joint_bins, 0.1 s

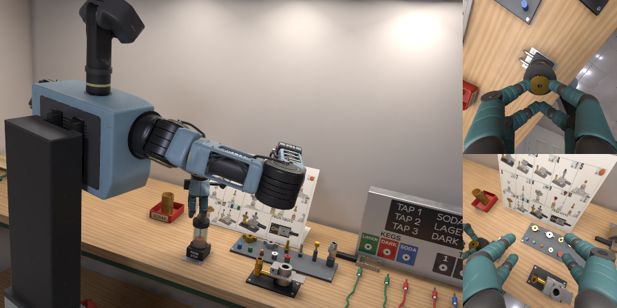R joints 57 79 -66 112 -90 45 -103, 522 -274 1135, 48 42 -77, 65 -76 0, 72, tips 19 -44 131, 19 44 131, -19 44 131, -19 -44 131. L joints 61 2 -83 83 60 -92 125, 396 -80 1016, 0 0 -100, -69 -72 0, 22, tips 19 19 129, 19 -19 130, -19 -5 126, -19 5 126. Torso joints 882. Base. Camera -719 -968 1730, 78 54 -33, 60 -79 11

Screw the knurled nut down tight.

128 128 128 128 128 128 128 164 128 128 128 128 128 128 128 128 128 128 128 128 133 128 124 125 133 132 85 15 128 128 129 128 128 129 128 128 129 128 129 129 128 128 128 128
